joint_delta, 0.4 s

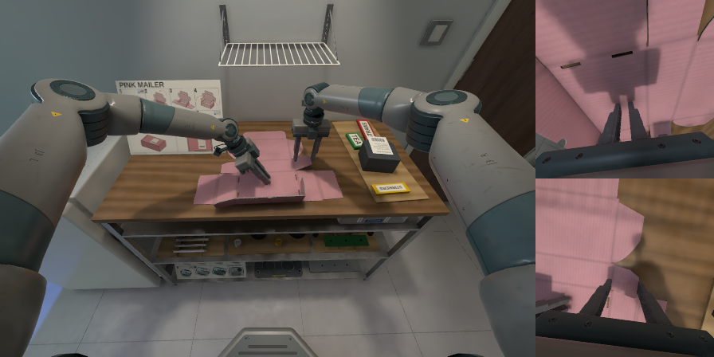R joints 90 17 -107 57 -79 74 -145, 768 -149 46, 0 4 -100, 5 -100 -4, 60. L joints 94 20 -122 81 -54 37 -52, 674 4 19, 0 -50 -86, 100 0 0, 16. Torso joints 681. Base. Head 0 47. Camera 134 -1 606, 68 0 -73, 0 -100 0

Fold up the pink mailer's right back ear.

R503501544500541498486498 L491496499492500500495499 T499 B500500500
